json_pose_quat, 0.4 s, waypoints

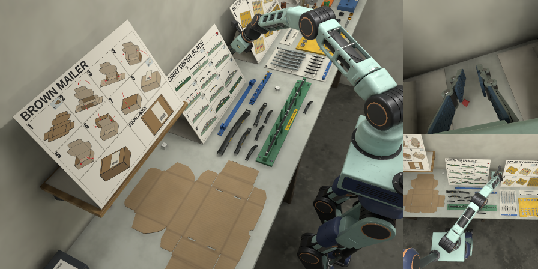R 740 -396 898, 62 -3 -79, -5 -100 0, 27. Base. Camera 122 910 1926, 35 -58 -73, -89 -45 -7
{"arm": {"position": [0.740, -0.396, 0.898], "rotation": [0.008, 0.945, -0.023, 0.327], "gripper": 0.027}, "base": [0.000, 0.000, 0.000]}

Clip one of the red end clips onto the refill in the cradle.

{"arm": {"position": [0.707, -0.377, 0.892], "rotation": [-0.033, 0.940, 0.088, 0.327]}}
